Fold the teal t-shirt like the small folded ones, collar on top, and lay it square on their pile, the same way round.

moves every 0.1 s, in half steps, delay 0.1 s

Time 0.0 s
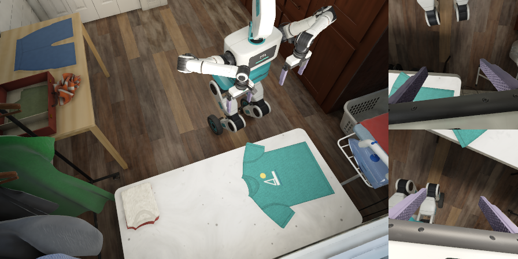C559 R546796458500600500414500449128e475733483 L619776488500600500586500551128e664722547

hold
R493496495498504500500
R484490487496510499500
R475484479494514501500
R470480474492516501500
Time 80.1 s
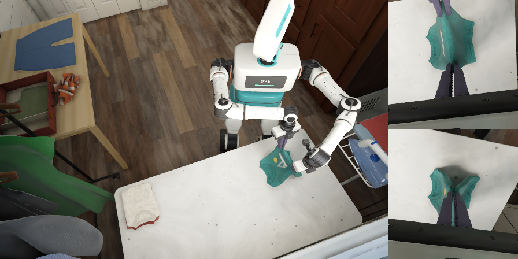C559 R596806395504599487594500534007e520743418 L608806365493597521594500534005e660742409

R500458500e502458500 L500458500e500458500
R500450500e502452500 L500448500e500454500
R500448500e502452500 L500448500e500452500
R500452500e502454500 L500452500e500454500
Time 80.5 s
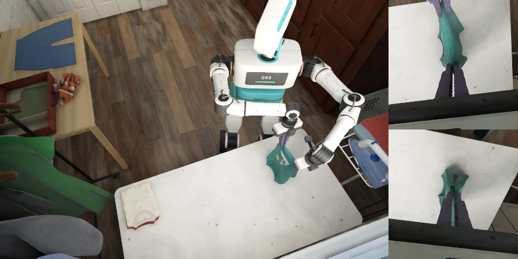C559 R596797395504599487594500534007e520734418 L608797365493597521594500534005e659733410

R500454500e502456500 L500454500e500456500
R500458500e502456500 L500458500e500458500
R500460500e502458500 L500460500e500460500
R500460500e500462500 L500462500e502460500
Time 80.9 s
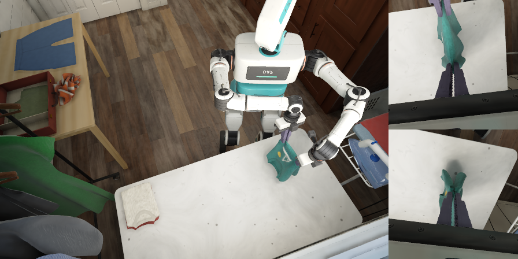C559 R597786395504599487594500534007e520724418 L608787365493597521594500534005e659722410

R500468500e500464498 L500468500e502462500
R500482500e500474498 L500482500e502474500
hold
hold
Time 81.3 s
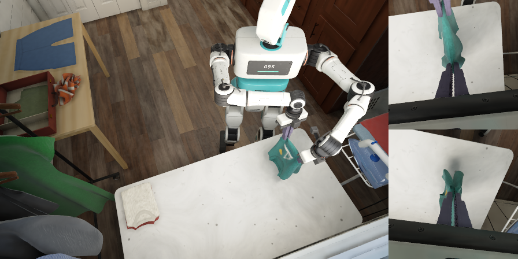C559 R597780395504599487594500534007e520716418 L608780365493597521594500534005e659715410

hold
hold
hold
hold
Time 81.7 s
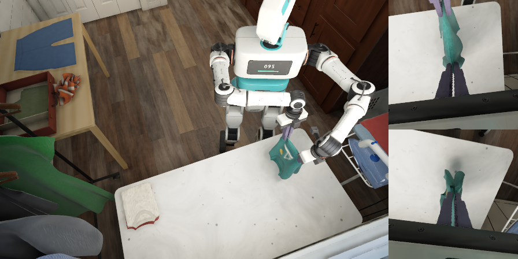C559 R597780395504599487594500534007e520716418 L608780365493597521594500534005e660715410

hold
hold
hold
hold
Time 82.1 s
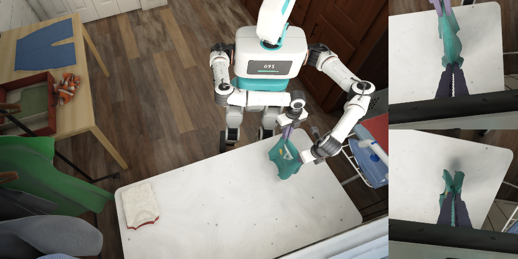C559 R597780395504599487594500534007e520716418 L608780365493597521594500534005e660715410

hold
hold
hold
hold
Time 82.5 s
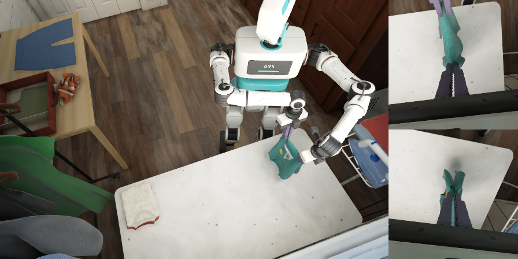C559 R597780395504599487594500534007e520716418 L608780365493597521594500534005e660715410

hold
hold
hold
hold
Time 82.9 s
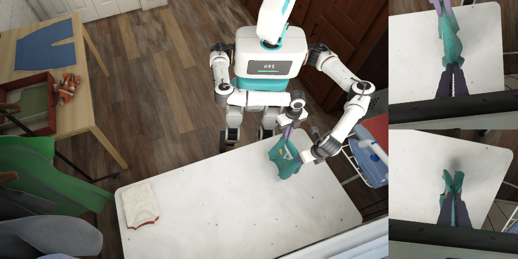C559 R597780395504599487594500534007e520716418 L608780365493597521594500534005e660715410

hold
hold
R496500501500498500500 L498498502500498500500
R491500505500494500500 L497498504500496502500
R489500504500492500500 L497498504500492502500
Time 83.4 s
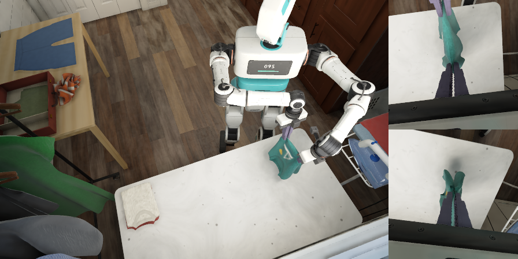C559 R596780395504599487594500535007e519716418 L608780365492597521594500535005e660715410

R489500502500492500500 L499498506500490500500
R487500502500490500500 L497498508500490500500
R487498504500488500500 L497500508500490500500
R485498504500488500500 L497500508500488500500
